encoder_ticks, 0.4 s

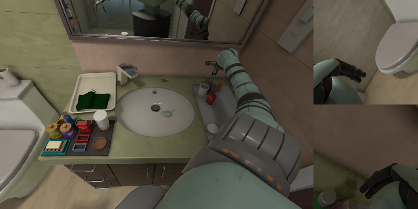R joints 1 64 32 58 58 -75 51, 297 -816 109, 0 0 -100, 35 -94 0, 33, tips 13 16 104, 18 62 105, 3 62 105. L joints 120 77 -147 136 -164 69 -67, 399 327 138, 0 0 -100, -87 -50 0, 81, tips 13 10 103, 18 -89 104, 3 -90 105. Torso joints 275. Base. Head -46 45. Camera 96 -60 600, 42 -51 -75, -72 -69 7
2055,2780,2406,2704,2702,1198,2634,33,13,16,104,18,62,105,3,62,105,3408,2925,381,3590,181,2831,1282,81,13,10,103,18,-89,104,3,-90,105,275,0,0,2048,1522,2559

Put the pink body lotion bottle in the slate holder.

2061,2768,2395,2689,2687,1225,2624,33,13,16,104,18,62,105,3,63,105,3408,2925,381,3590,181,2831,1282,81,13,10,103,18,-89,104,3,-90,105,275,0,0,2048,1523,2559
